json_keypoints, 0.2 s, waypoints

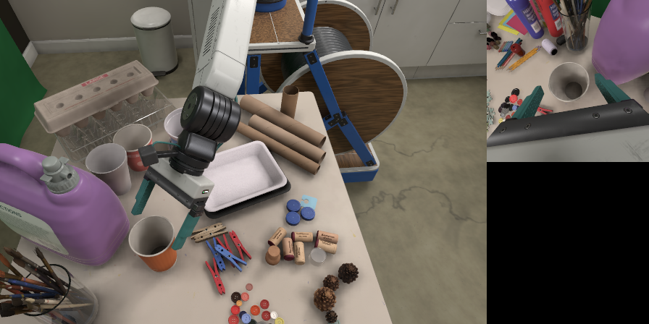R 549 892 126, 49 50 -71, 72 -70 0, 99. Camera 424 1192 666, -6 -63 -78, -100 9 1
{"arm": {"points": [490.0, 831.2, 211.4, 506.2, 933.3, 126.3, 591.4, 850.2, 126.0]}}

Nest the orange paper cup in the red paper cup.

{"arm": {"points": [500.9, 841.0, 196.1, 519.7, 941.5, 111.6, 600.7, 862.6, 111.4]}}
